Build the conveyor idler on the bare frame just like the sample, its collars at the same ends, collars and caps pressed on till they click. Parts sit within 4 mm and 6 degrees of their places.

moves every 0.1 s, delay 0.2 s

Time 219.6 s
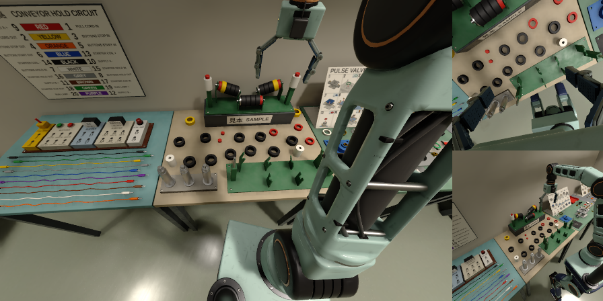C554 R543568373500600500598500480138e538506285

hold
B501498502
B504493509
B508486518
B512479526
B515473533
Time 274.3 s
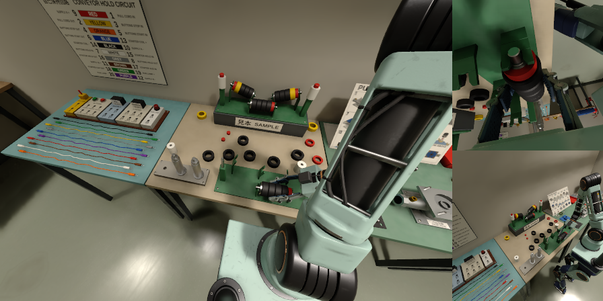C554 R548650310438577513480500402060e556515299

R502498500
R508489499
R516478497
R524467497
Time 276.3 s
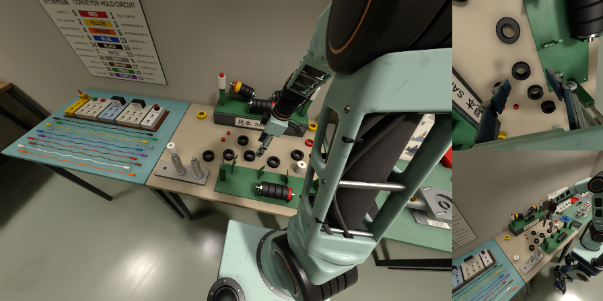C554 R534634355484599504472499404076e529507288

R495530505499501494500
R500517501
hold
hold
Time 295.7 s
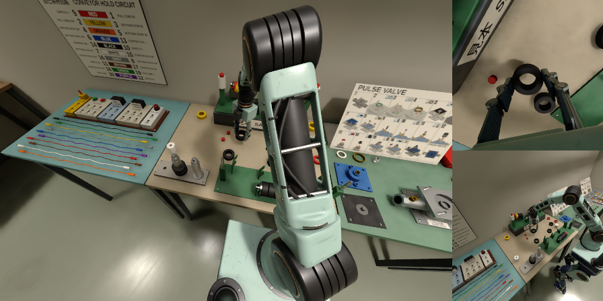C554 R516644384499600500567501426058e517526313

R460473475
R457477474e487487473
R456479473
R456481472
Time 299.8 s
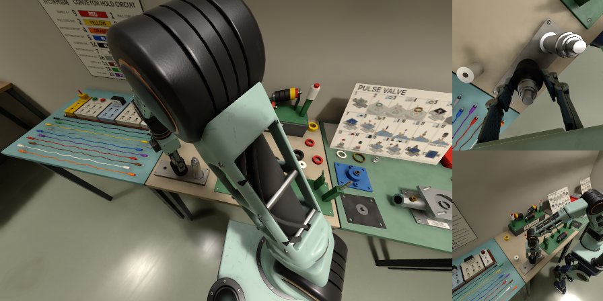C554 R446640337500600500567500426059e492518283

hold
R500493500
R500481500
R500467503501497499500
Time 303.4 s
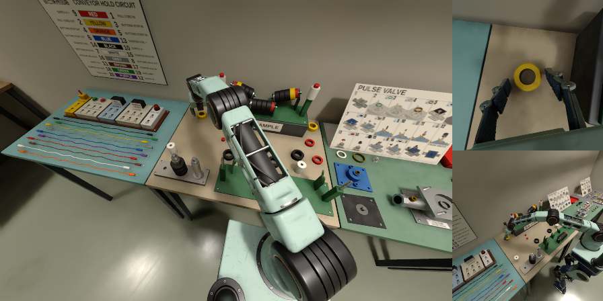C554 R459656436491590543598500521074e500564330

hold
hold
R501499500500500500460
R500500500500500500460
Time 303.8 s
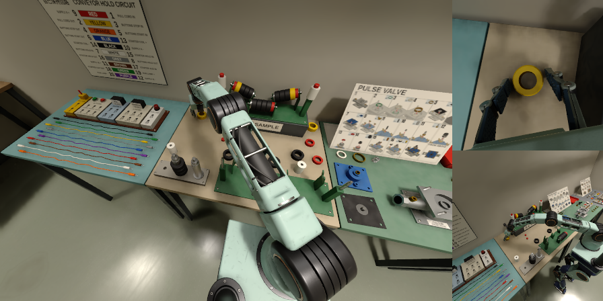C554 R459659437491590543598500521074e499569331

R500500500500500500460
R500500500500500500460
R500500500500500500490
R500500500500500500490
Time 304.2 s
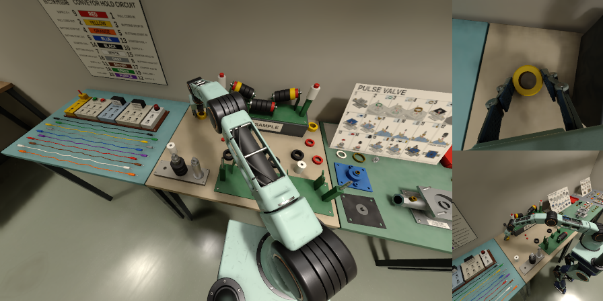C554 R459659437491590543598500521058e500569331

R500498499500500500490
R501487496500501500500
R501473490500503500500
R501462479500510500500
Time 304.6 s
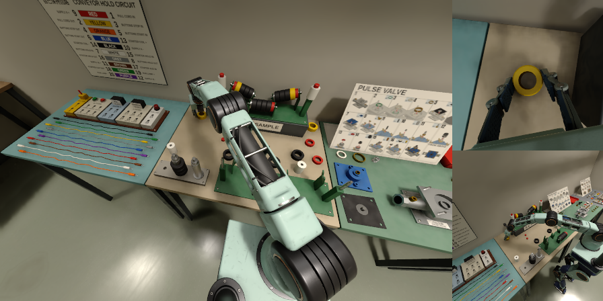C554 R459659437491590543598500521058e500568331

R500459468500516500500
R499462461500519500500
R499466456499520499500
R498471453499520499500
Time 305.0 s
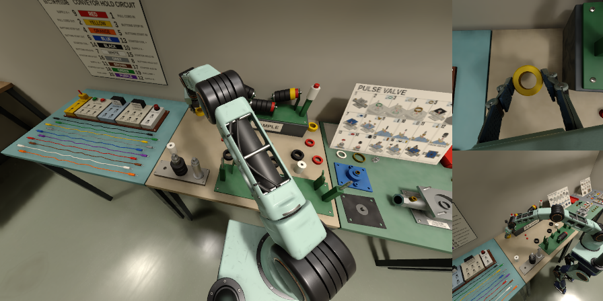C554 R459642427498590544600501504058e496552323

R497475450499520499500
R497478449499520499500
R497480449500519499500
R497482447500519500500
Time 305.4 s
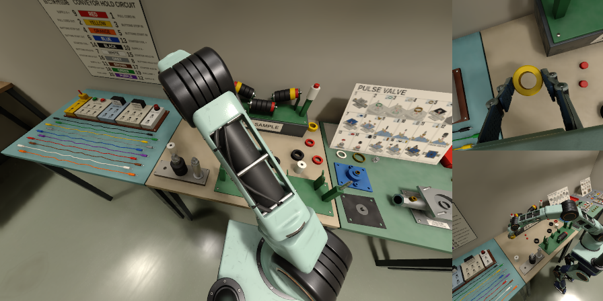C554 R459630406511590543597500475058e489536305

R496483445499520500500
R496485445499520499500
R495487446499520499500
R495488445499520499500
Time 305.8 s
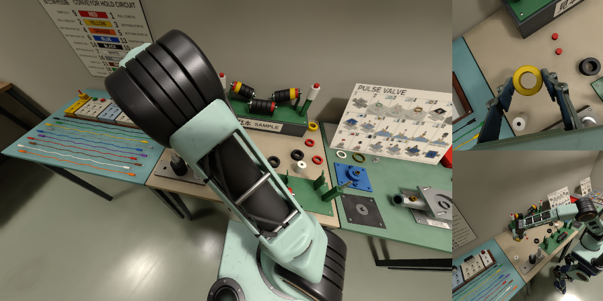C554 R457622383522590538586501448058e484527288

R495489445500520499500
R494491445500520499500e495495471
R493492445499519499500e495497474
R493494456499515500500
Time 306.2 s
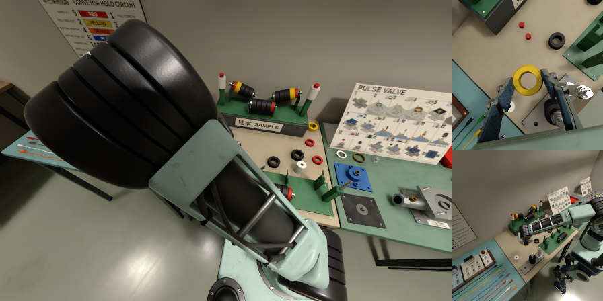C554 R456617359532590530567501425058e483522275

R495497468499511500500
R497500482
hold
R500500500
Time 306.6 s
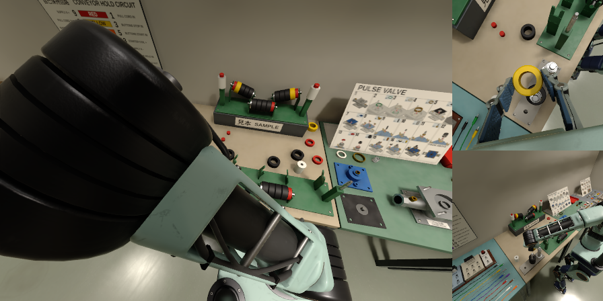C554 R453615341537590522551500414058e482520266

hold
hold
R491501495
R483503491
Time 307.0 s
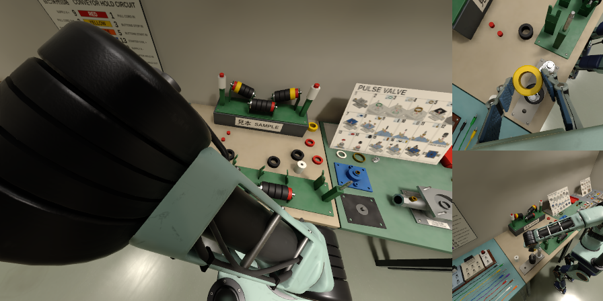C554 R453615341538590522550500414058e482520265

R480509489
R483514491
R490517494
R495517498
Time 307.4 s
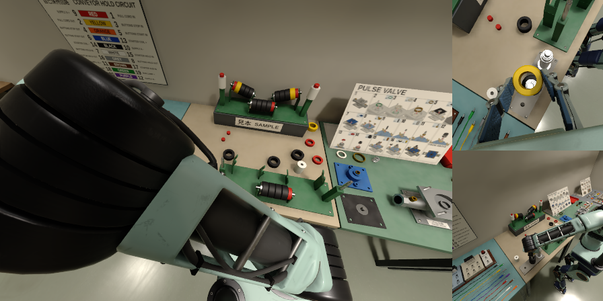C554 R447618337538590522551500414058e479523265

R499516499
R500514500
R500514500
R500515500
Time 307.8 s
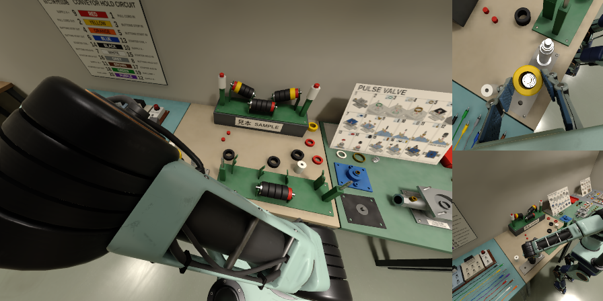C554 R445625336538590522551500414058e476526265

R500515500
R500513500
R500508500
hold
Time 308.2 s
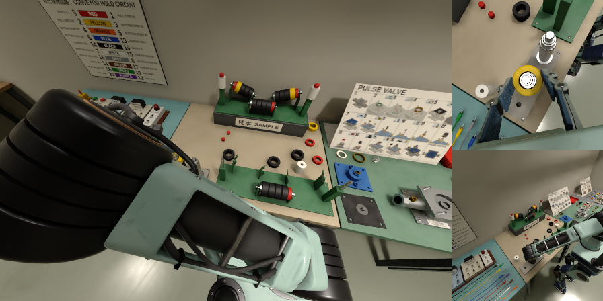C554 R445632336538590522551500414058e474528265

hold
hold
R500500500500500500516
hold
hold
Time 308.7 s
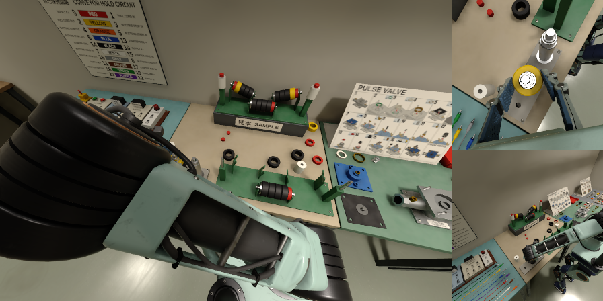C554 R445633336538590522551500414058e473529265

hold
hold
hold
R500495501
R501487502
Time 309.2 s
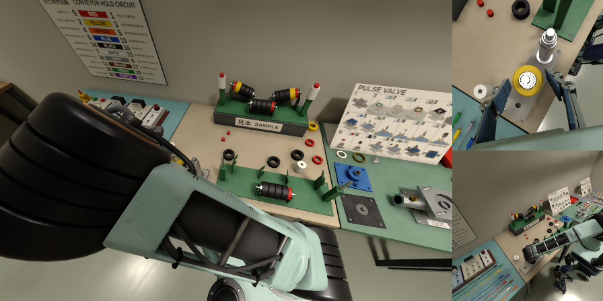C554 R445633336538590522551500414074e473529265

R506479509500501500500
R513474519
R523473526500503501500
R533474528499508502500
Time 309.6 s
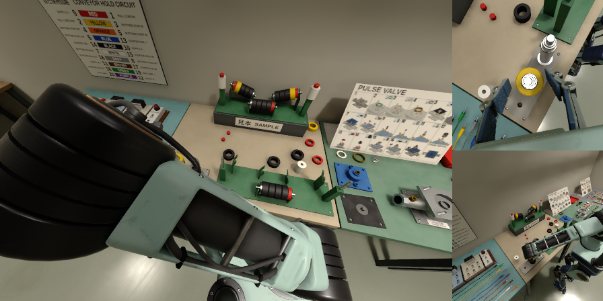C554 R446628338538590522550500413074e475527266

R541477527498511503500
R546483523498511504500
R550489518499511504500
R552493515499512504500
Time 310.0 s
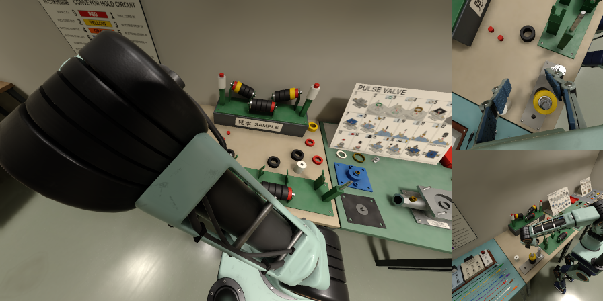C554 R459617350537592516541500409074e482522272

R554497513499512503500
R553501510499511503500
R554503507499511504500e518492506
R553505505499511504500
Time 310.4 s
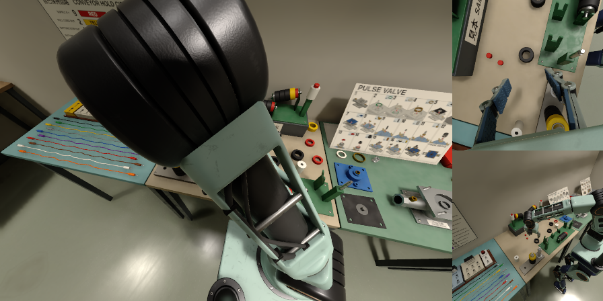C554 R482613357533594508524500403074e493516277

R554507504500511504500
R554509503500511503500
R554510502500512503500
R553512501500512504500
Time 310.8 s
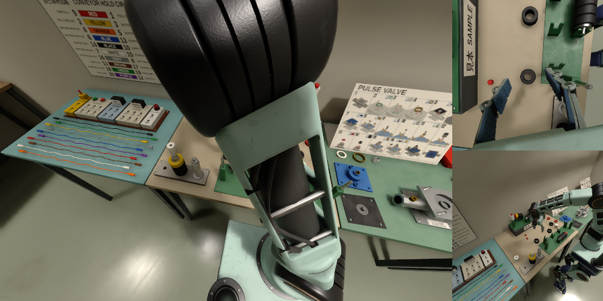C554 R505616360528596502508500400074e501512280

R554513500501511504500
R553513500501511504500
R552513499501511504488
R552515498501511503500
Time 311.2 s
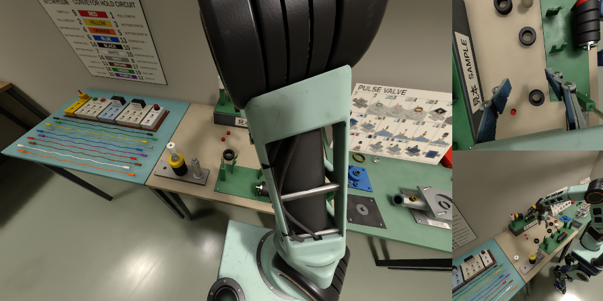C554 R529621361522598498490500401074e509511285

R552516497501511503500
R552517497501511504500
R551517497501511504500
R552517497502512503500
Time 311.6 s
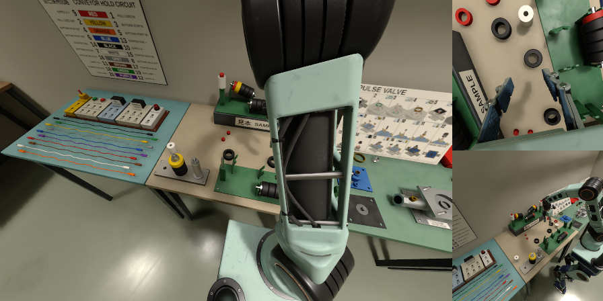C554 R553627360515599495473500404062e516512293

R551517497502511503500
R552519496502511503500
R552519496503511503500
R549519495503511503500
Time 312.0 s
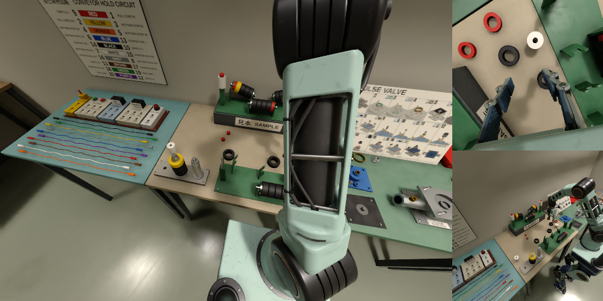C554 R575635359508600495457499410062e526517304

R550520495503512503500
R550522495503512503500e533520520
R545520496502510502500
R534515497502506501500
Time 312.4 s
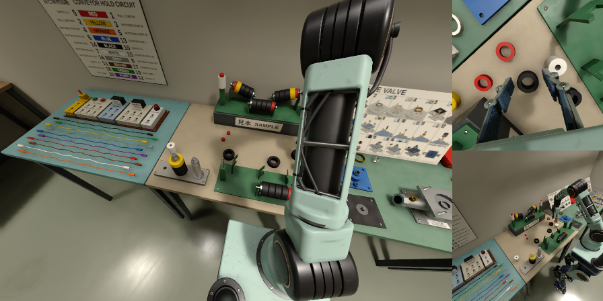C554 R598644358502600497442499419062e541523313

R522510498502503500500
hold
hold
hold
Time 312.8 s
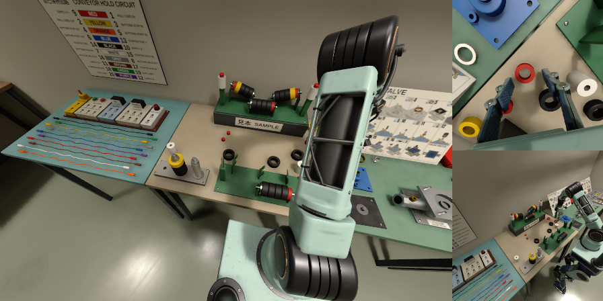C554 R613651356499600500433499426062e552531319

R501500500
R501506501
R500517503
R500522504
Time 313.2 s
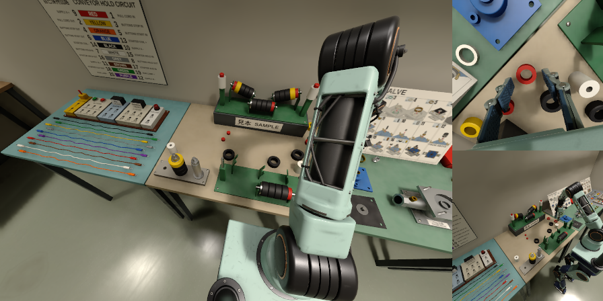C554 R614651356500600500433500425062e552530319

R500520502
R499512501
R499506500
hold
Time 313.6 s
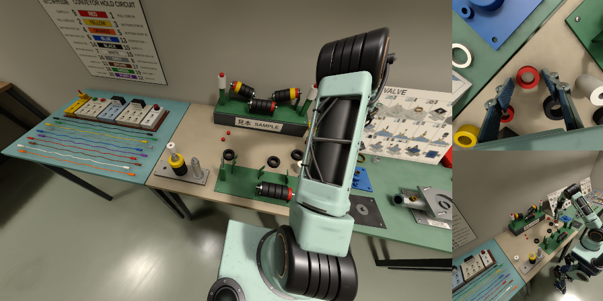C554 R614659357500600500433500425062e554535322

hold
R500499500500500500460
R500499500500500500460
R500500500500500500460
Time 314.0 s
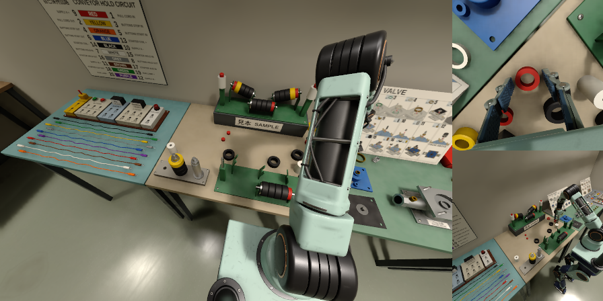C554 R614660357500600500433500425062e555535323

R500500500500500500460
R500500500500500500460
R500500500500500500490
R500498500500500500490
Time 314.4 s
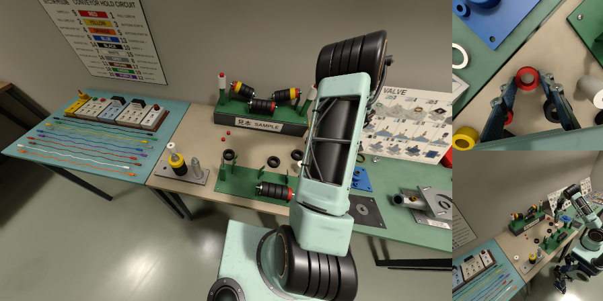C554 R614660357500600500433500426046e554535323

R499487500500499500490
R497473500500498500500
R488462499500493500500
R477457498499487500500
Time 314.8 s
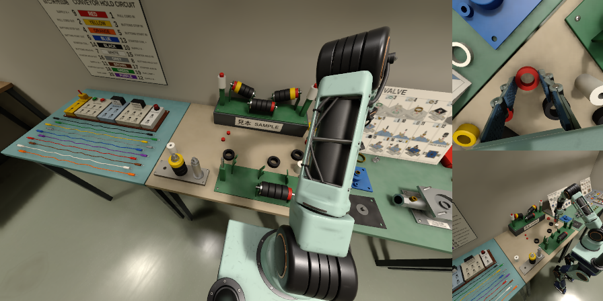C554 R613656357500600500434500425046e554534321

R466460497499485500500
R459466497499485500500
R454472496499485501500
R452476496499485501500
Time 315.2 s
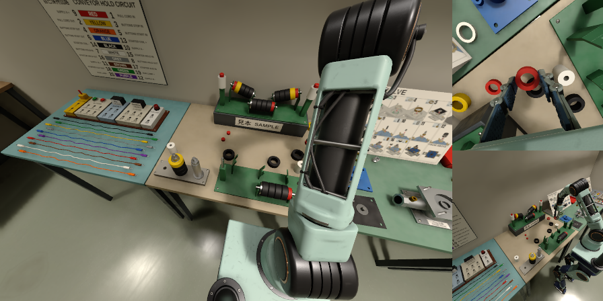C554 R602639357500600501449501414046e546522312

R450480496499485501500
R449483496500485501500
R449486496500486500500
R447487496499485500500
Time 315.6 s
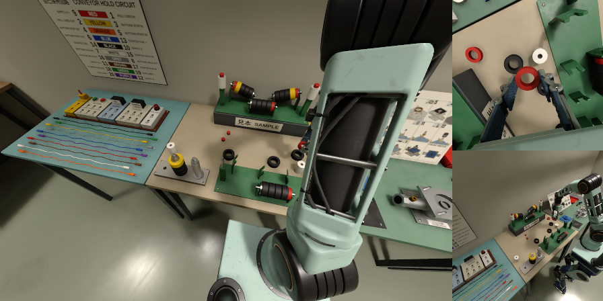C554 R580629355500600500470500405046e536512298

R447489497499485501500
R447490497500485501500
R446491496500485501500
R446492496500485501500
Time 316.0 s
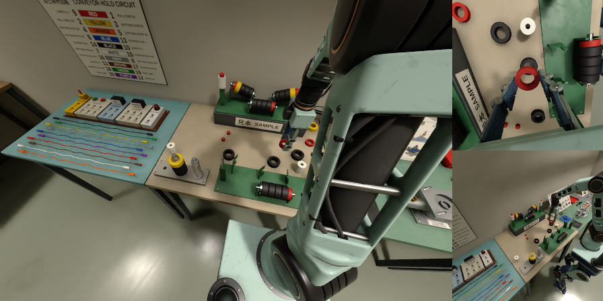C554 R557623353500600500493500400046e531506285

R446494496499485501500
R446494496499485500500
R447494497500485500500
R447495497500485501500
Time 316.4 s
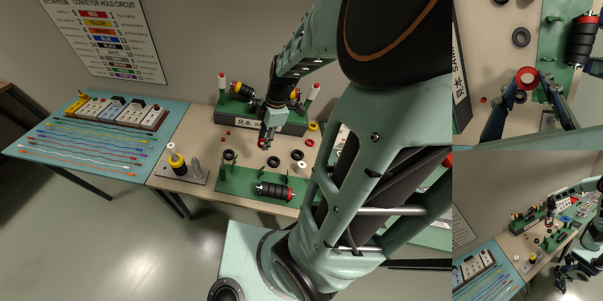C554 R533620350500600500516500401046e529503276

R447496496500486501500
R447497496500485501500e486502499
R445497496500485501500
R446498496500485501500
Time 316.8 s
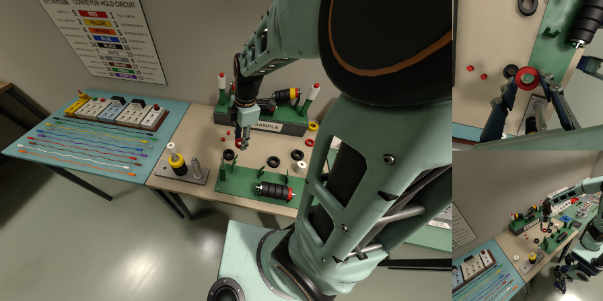C554 R509618348501600500538500407046e525503274

R446498496500485501500
R447499496500485501500
R446500497500485501500
R447500497500486500500
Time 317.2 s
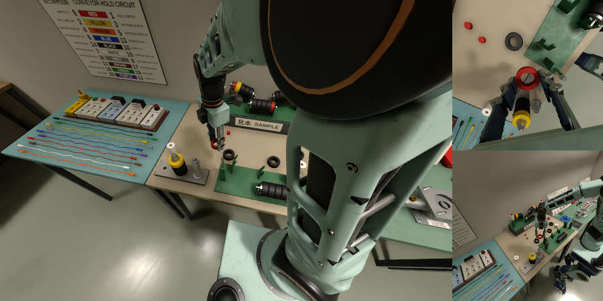C554 R486617346500600500558500419046e518505275

R446500496500485500500
R448500496500486501500
R456501496500489501500
R469501498500493501500
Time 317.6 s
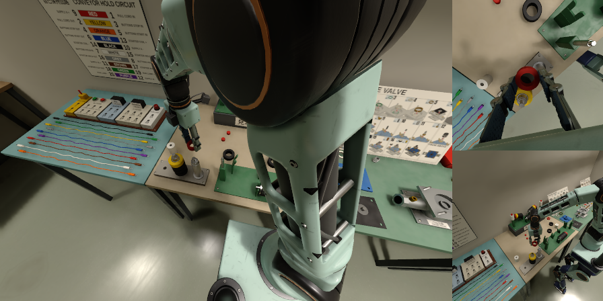C554 R462617344501600500575499434046e508509278

R484500499500496501500
hold
hold
hold
